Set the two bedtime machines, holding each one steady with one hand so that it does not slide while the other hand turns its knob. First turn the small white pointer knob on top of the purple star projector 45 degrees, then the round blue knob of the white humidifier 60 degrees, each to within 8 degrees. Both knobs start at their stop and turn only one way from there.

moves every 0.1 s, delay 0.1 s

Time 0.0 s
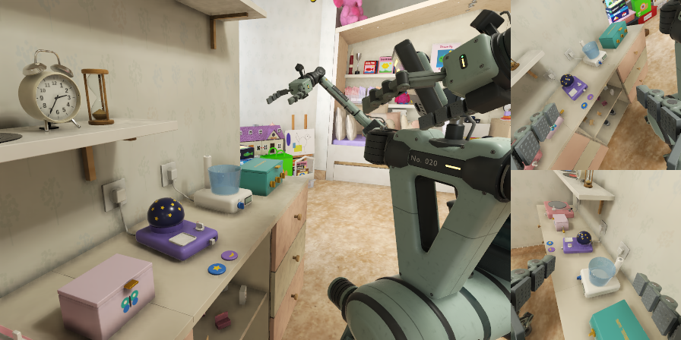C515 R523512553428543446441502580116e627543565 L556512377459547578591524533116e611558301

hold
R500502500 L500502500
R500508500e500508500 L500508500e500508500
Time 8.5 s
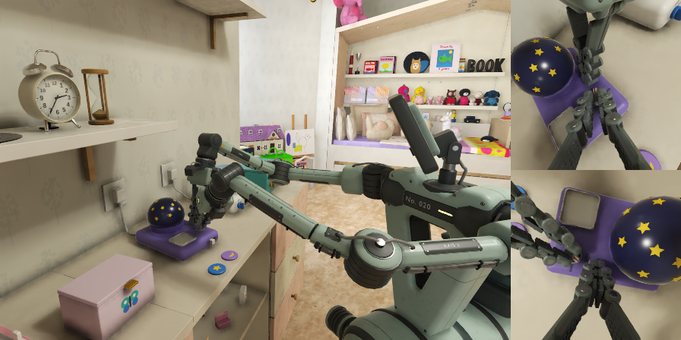C515 R454597466481594472417500556000e525578530 L462594454466572560592512538008e552575375

L498502500494515504500
L498502500496512503500
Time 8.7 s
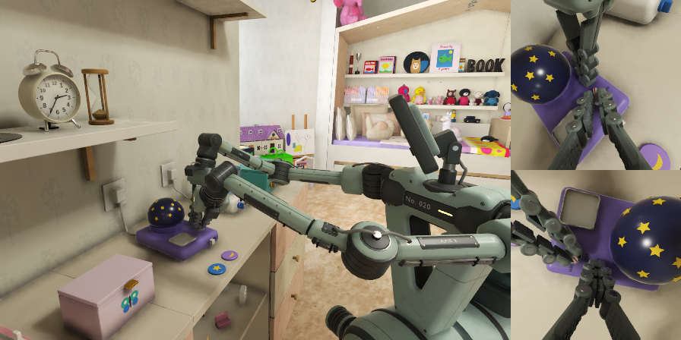C515 R454597466481594472417500556000e525578530 L461594454471574561595515527009e552572380

L498502500497509503511
hold
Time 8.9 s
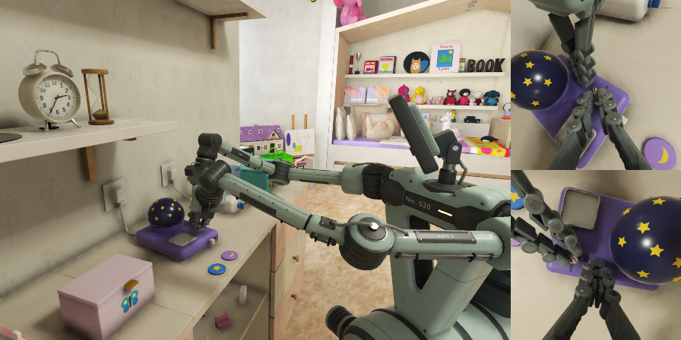C515 R454597466481594472417500556000e525578530 L461594454475574563597516519009e552570383

L499502500498501502500
hold
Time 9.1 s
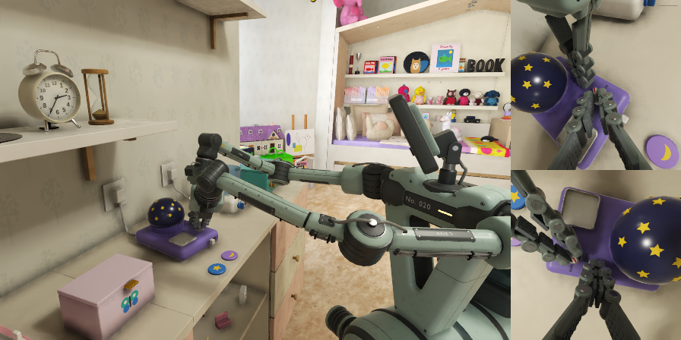C515 R454597466481594472417500556000e525578530 L461594454475574562597517518011e552570383

hold
hold
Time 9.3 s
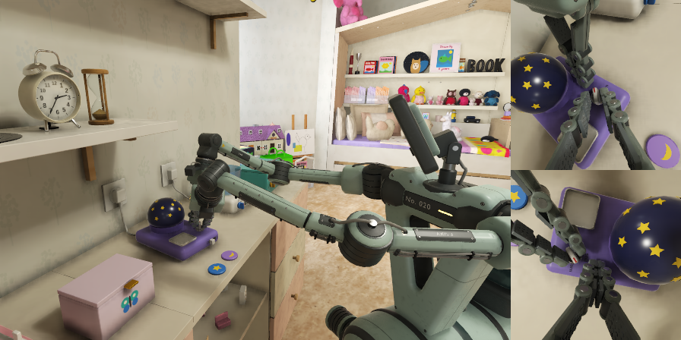C515 R454597466481594472417500556000e525578530 L461594454474574562597518518019e552570383

hold
hold
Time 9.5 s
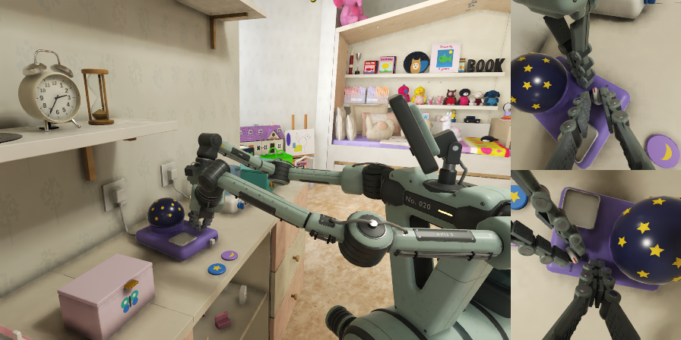C515 R454597466481594472417500556000e525578530 L461594454474574562597518518019e552570383

R500499500 L501495495
R501491501501501499500 L504489490
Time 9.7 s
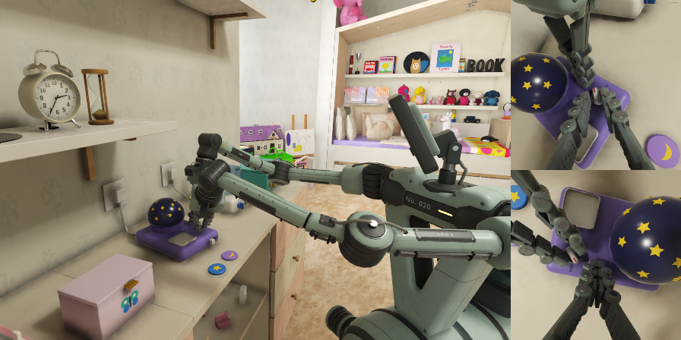C515 R454597466482594472417501556000e525578530 L461593454474575561597518518020e552570382

R510482507501504500500 L508485492502497499500
R521478515500508501500 L511485499505494499500
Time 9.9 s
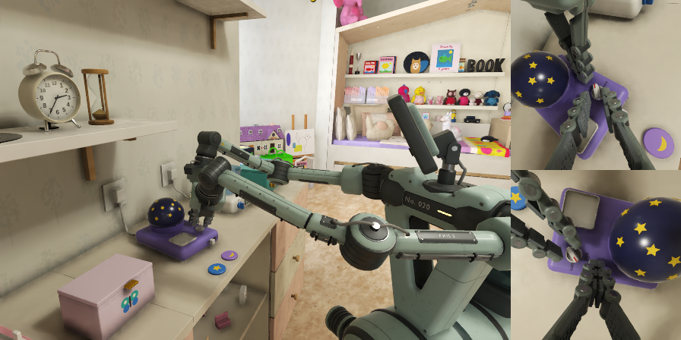C515 R456593467481595474419500558000e525577531 L463590452474574562596518520020e552570377

R530481524500512501500 L515490507507493499500
R535487530501513500500 L520495513508492498500
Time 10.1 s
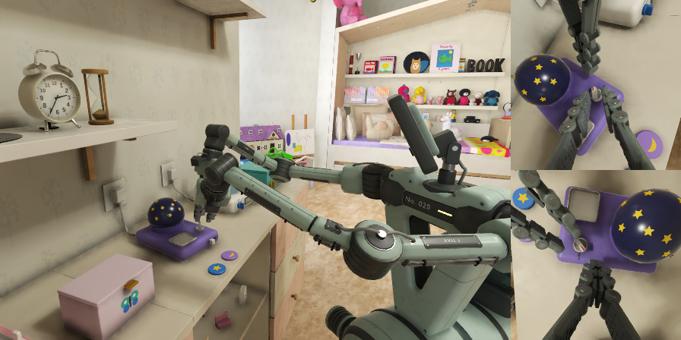C515 R462588472478594475424499565000e529576537 L466587453470571564595516527020e552573372

R537490534501513500500 L523498519509491499500e503523482
R536491536501514500500 L523500523509490499500
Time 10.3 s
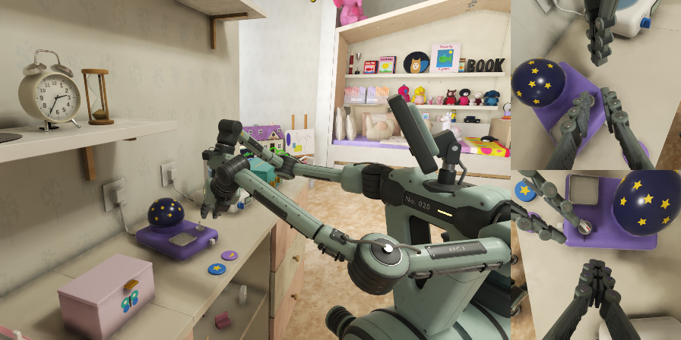C515 R470586479474594478431498573000e536574544 L471587457466567566593513534020e553578367

R534492538501514500500 L524502526509490500500
R533494540501513500500 L525504527510490501500
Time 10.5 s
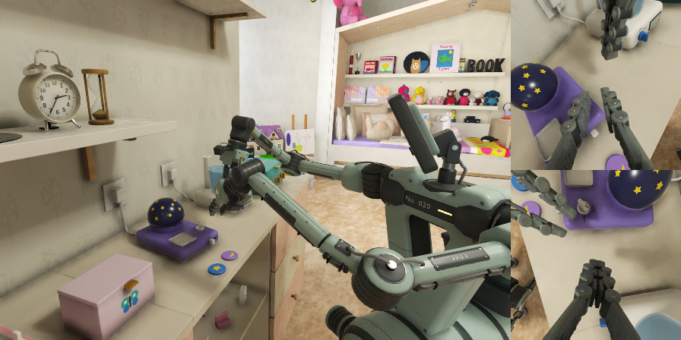C515 R478584487471594482440497580000e544573551 L476587462461563567590511543020e554582364

R530493542501513500500 L526506529510490501500
R528493543501514500500 L527508530510490502500
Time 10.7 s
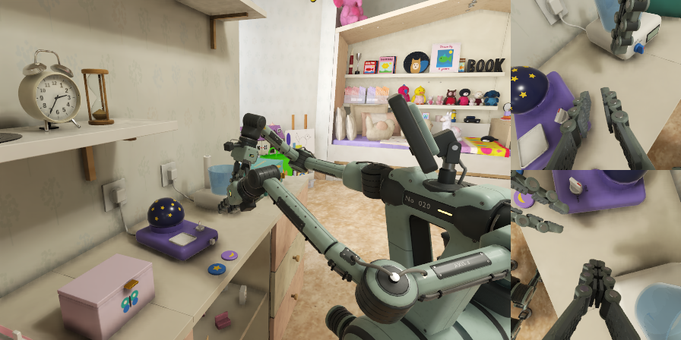C515 R485583497469594486448496585000e553571558 L482588468455557568586508550020e555586363

R524493545501514499500 L528510532510491503500e505527505
R521492547501513500500 L528511533511491503500
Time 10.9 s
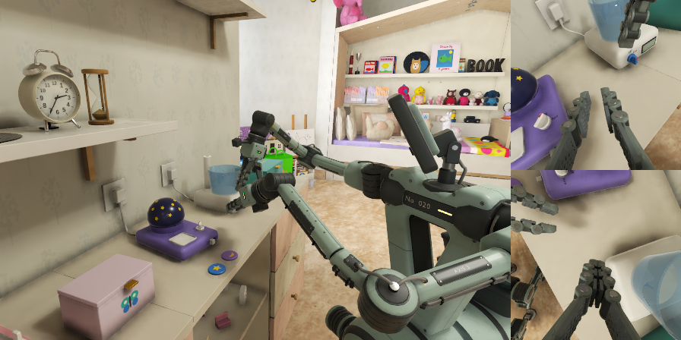C515 R490581506467594490458495590000e563568563 L488590475448551569582506557020e556592364

R517493549501513500500 L528512535510491504500
R512494549501513500500 L527513535510492505500
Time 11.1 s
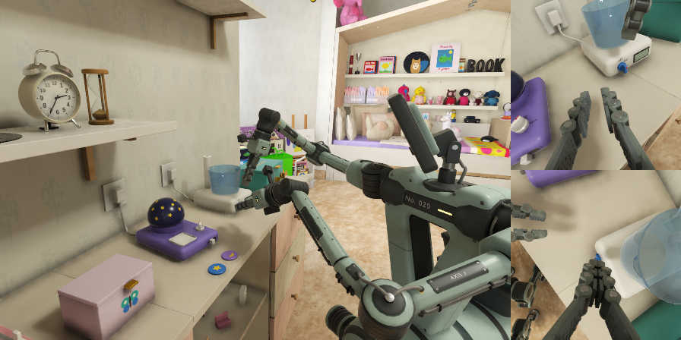C515 R494579517466594493467494594000e573566566 L495593483442544568577504563020e558599367

R506495545501512500500 L523514533509493504500
R502497539501510500500 L518513530508494504500
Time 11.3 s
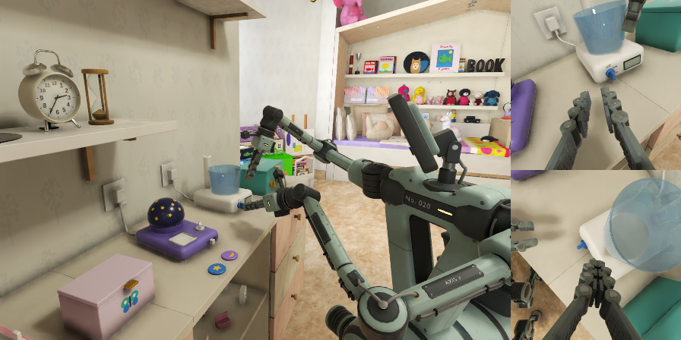C515 R496578527465594497476494597000e579564568 L500596490437537568574502568020e560607373

R498501529501508500500 L510511524506496504500
R496505520501506501500 L503509518504497503500
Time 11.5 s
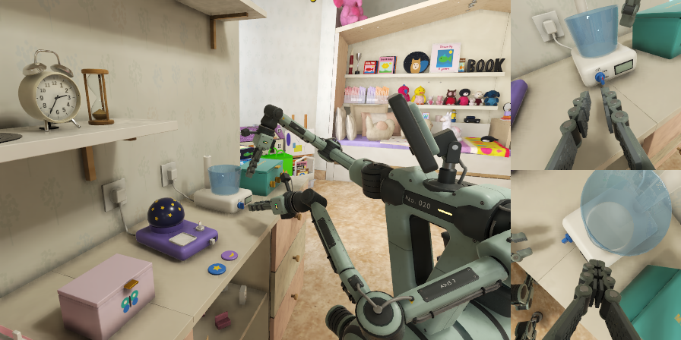C515 R496578534465594499482494598000e583563569 L503599496433532567571500570020e562613379

R497504510 L500505510
R499502503501501500500
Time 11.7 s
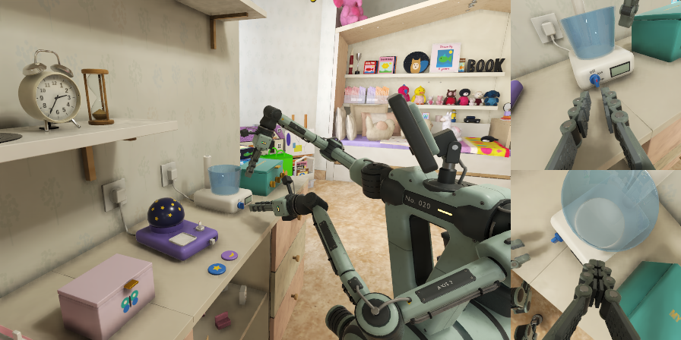C515 R495579537464593501484493599000e584563569 L503600499432530567570500571020e563615382

hold
hold
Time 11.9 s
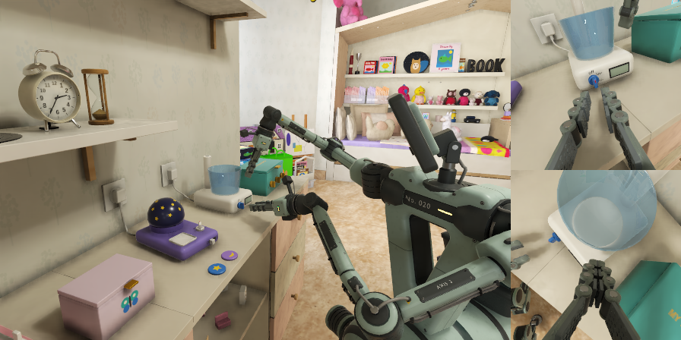C515 R495579537465594501485493599000e584563569 L503600499432530567570500571020e563615382

hold
hold
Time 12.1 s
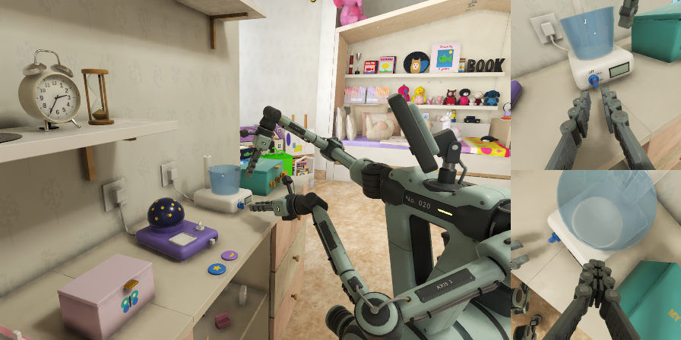C515 R495579537465594501485493599000e584563569 L503600499432530567570500571020e563614381

hold
L500500499
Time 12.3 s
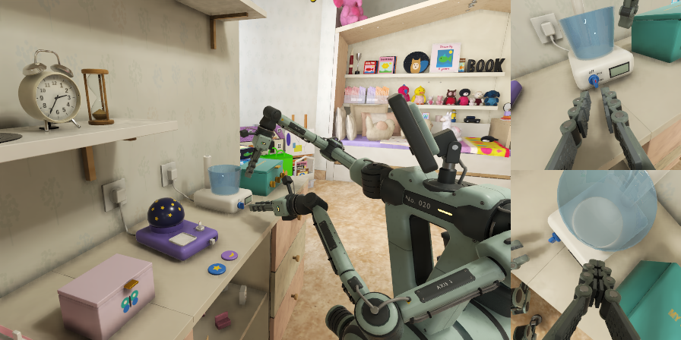C515 R495579537465594501485493599000e584563569 L503600499432530567570500571020e563614381

hold
hold
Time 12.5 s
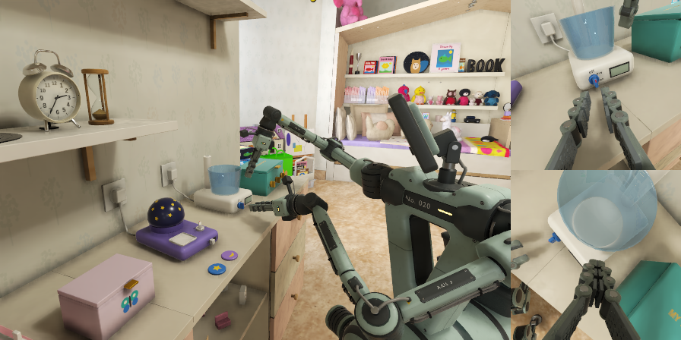C515 R495579537465594501485493599000e584563569 L503600498432530567570500571020e563614381

hold
R498508500e500502500 L494503506
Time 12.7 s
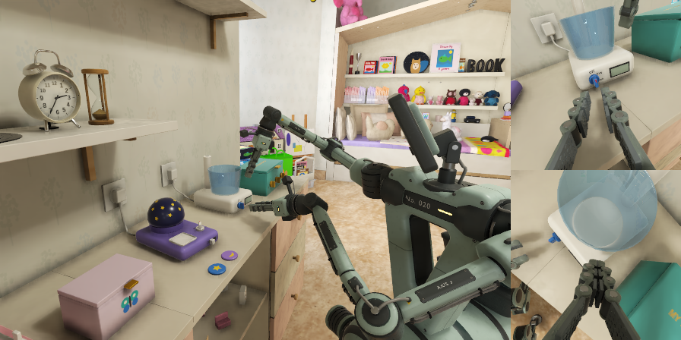C515 R495579537465594501485493599000e584563569 L503600498432530567570500571020e563614381

R496516500e504502501 L488506511
R495521500e506500501 L485507514
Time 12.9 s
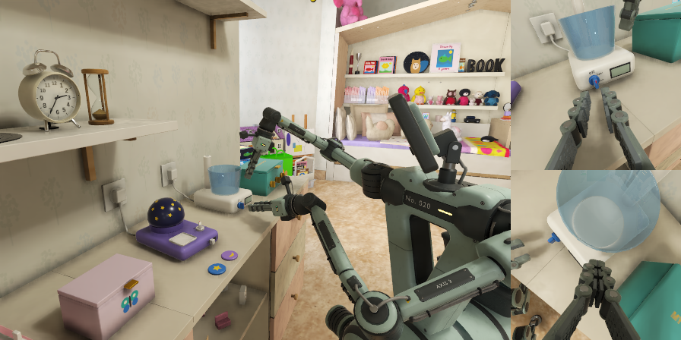C515 R494583536465594501484493599000e584563569 L500601501432530567570500571020e563614383

R495521500 L485507515
R496520500 L486507514
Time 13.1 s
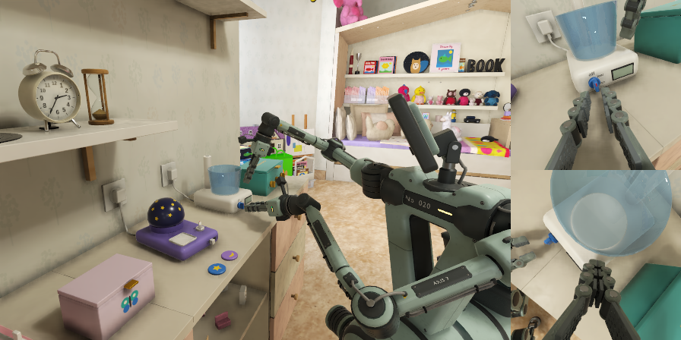C515 R493588536465594502485493599000e586563569 L497603504432530567570500571020e562613387

R498516500 L489505511
R500511500 L493503508
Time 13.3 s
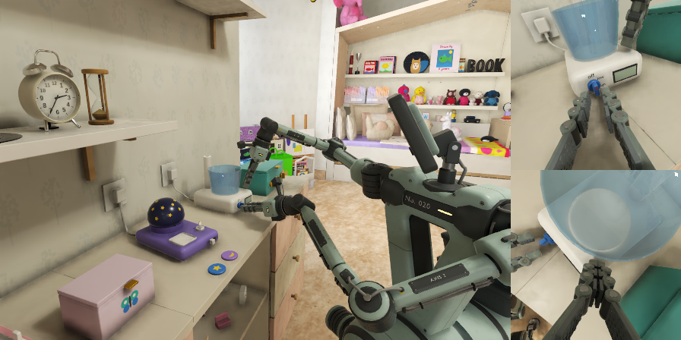C515 R492592536465594502485493599000e587563569 L494604507432530567570500571020e562612389

R500508500 L495502506
R500509500 L497502503
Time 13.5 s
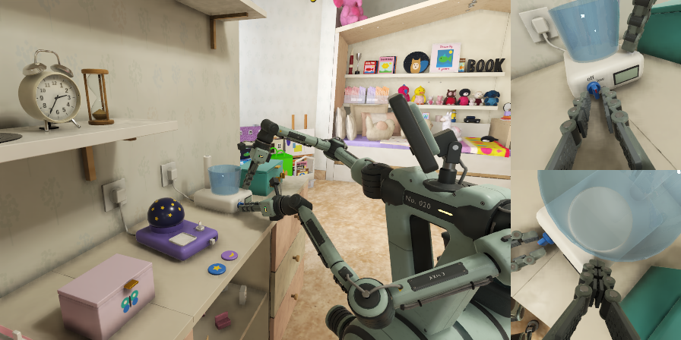C515 R492592536464593501485493599000e588562569 L493604508432530567570500571020e562612391

hold
hold
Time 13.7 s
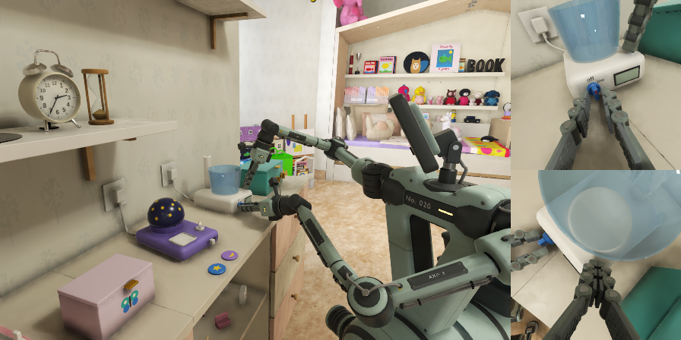C515 R492592536463593501485493599000e588562569 L493604508432530567570500571020e562612391

L499501500500500500481
hold
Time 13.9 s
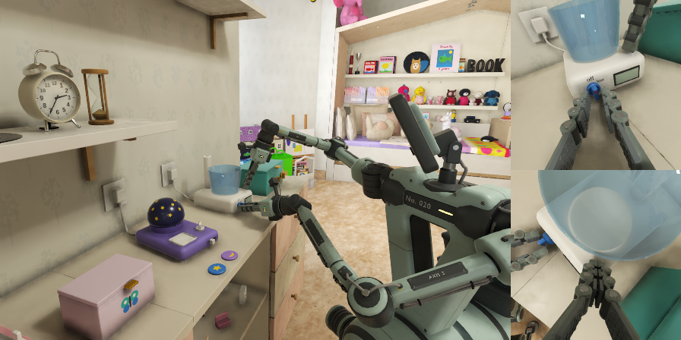C515 R492592536463593501485493599000e588562569 L493604508432530567570500571020e562612391

L499501501
hold
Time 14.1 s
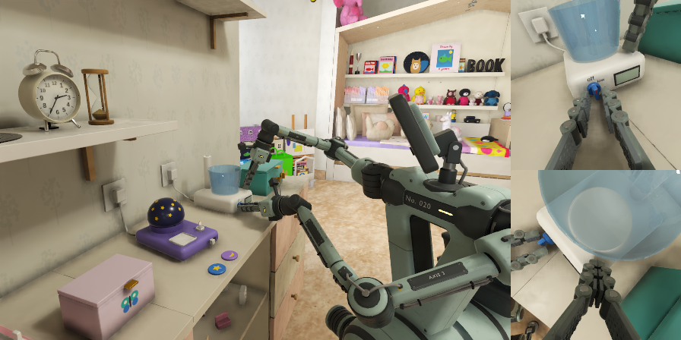C515 R492592536463593501485493599000e588562569 L493604508432530567570500571019e562612391

hold
hold
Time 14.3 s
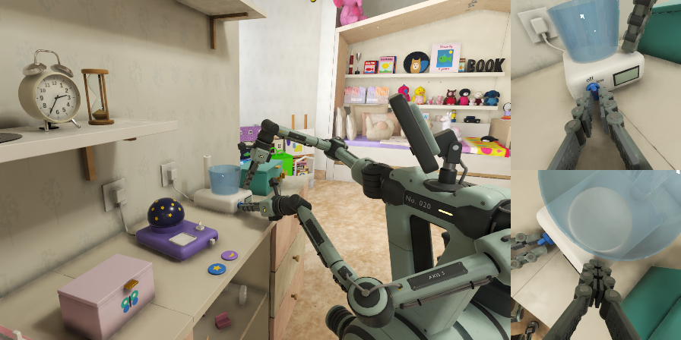C515 R492592536463593501485493599000e588563569 L493604508432530567570500571009e562612391

hold
hold
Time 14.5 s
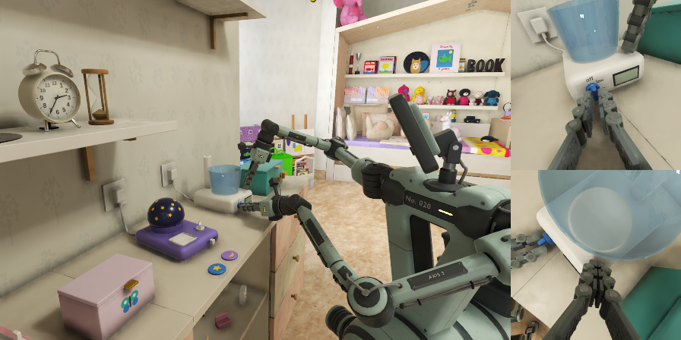C515 R492592536463593501485493599000e588563569 L493604509432530567570500571009e562612391

hold
hold
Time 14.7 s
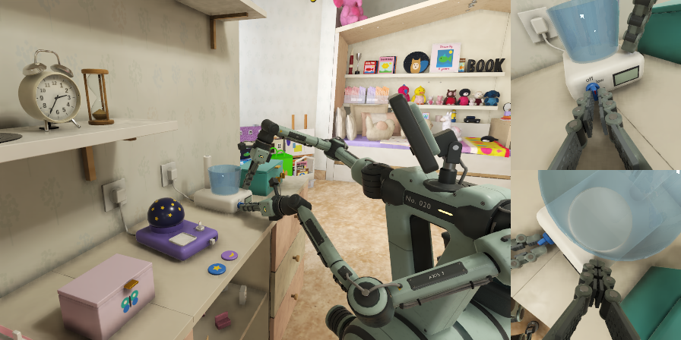C515 R492592536463593501485493599000e588563569 L493604509432530567570500571009e562612391

L498501499495502504500
L498501499491504508500
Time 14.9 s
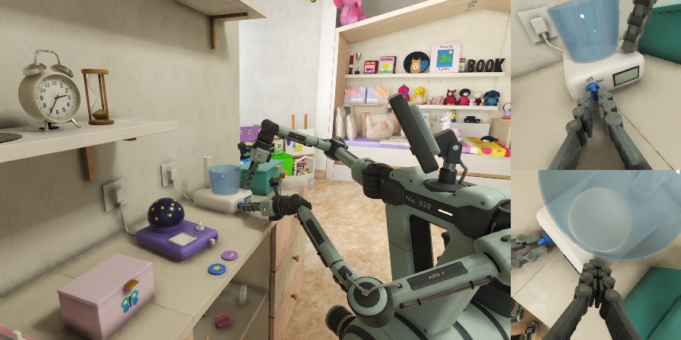C515 R492592536463593501485493599000e588563569 L493604508432530567571504571009e562611391

L498501499489505510500
L499501499487505511500
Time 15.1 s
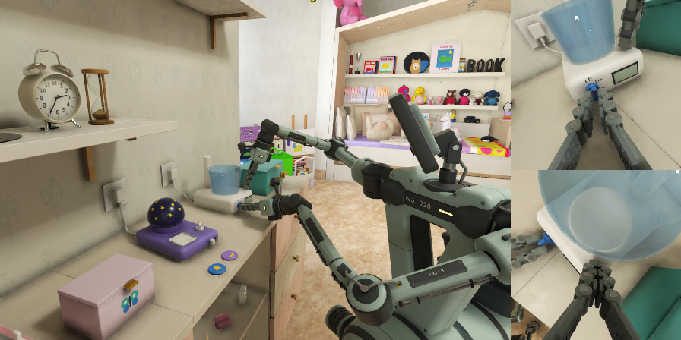C515 R492592536463593501485493599000e588563569 L493604508432530566572515568009e560609390

L499501499486505512500
L499501499487505512500
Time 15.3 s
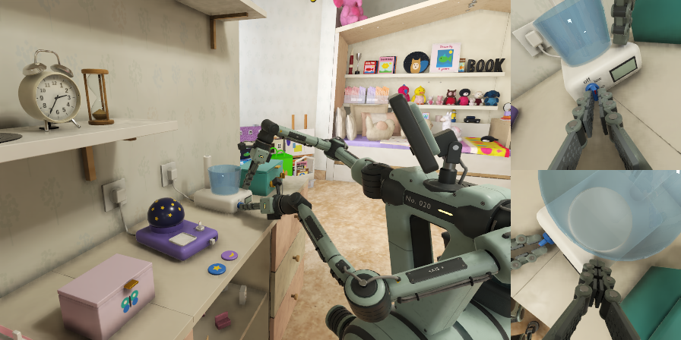C515 R492592536463593501485493599000e588563569 L493604508431531565572528563009e558605389

L499501499487505511500e492479493
L499501499486505511500
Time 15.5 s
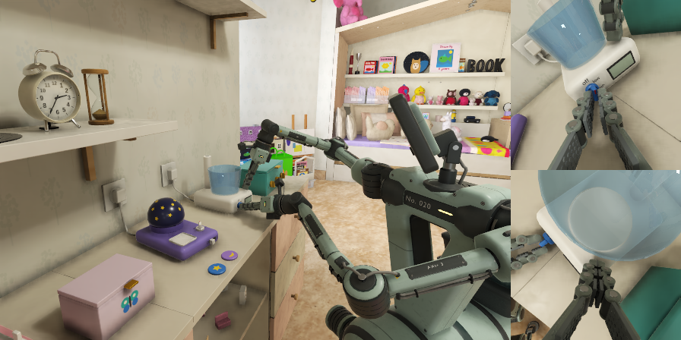C515 R492592536463593501485493599000e588562569 L493604508430531564571540558009e557601388

L499501499486506511500
L499501499487506511500
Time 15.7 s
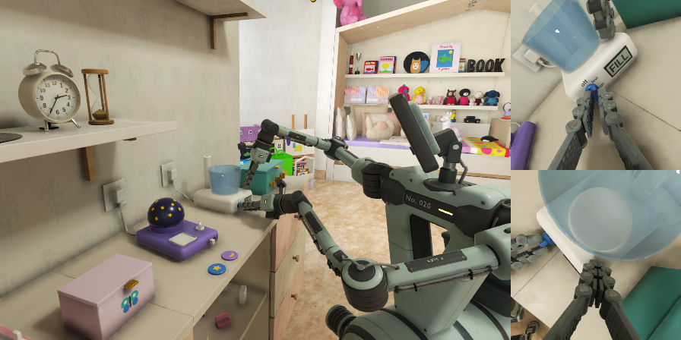C515 R492592536463593501485493599000e588562569 L492604508430531564569552551009e555597387

L499501499487505512500
L500500499486505512500
